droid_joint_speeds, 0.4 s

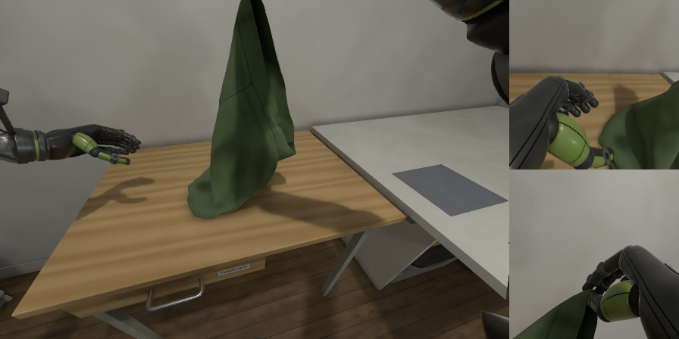R joints 135 21 -85 83 -127 76 -115, 565 -50 1276, 75 1 -67, 67 0 75, 0, tips 16 45 122, 23 54 125, 5 54 124, -12 49 122, -28 51 109. L joints 104 77 -90 101 120 -41 38, 519 263 976, 9 -81 -58, -100 -7 -5, 59, tips 15 -10 124, 21 -84 125, 4 -84 125, -13 -85 121, -28 -87 110. Torso joints 229. Base. Head -6 38. Camera 108 -7 1211, 79 -9 -61, -11 -99 0

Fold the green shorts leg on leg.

[0.00, 0.00, 0.00, 0.00, 0.00, 0.00, 0.00, 1.00, 0.000, 0.000, 0.000, 0.000, 0.000, 0.000, 0.000, 0.000, 0.000, 0.000, 0.000, 0.000, 0.000, 0.000, 0.000, 0.00, 0.00, 0.00, 0.00, 0.00, 0.00, 0.00, 0.38, 0.000, 0.000, 0.000, 0.000, 0.000, 0.000, 0.000, 0.000, 0.000, 0.000, 0.000, 0.000, 0.000, 0.000, 0.000, 0.000, 0.000, 0.000, 0.000, 0.00, 0.00]
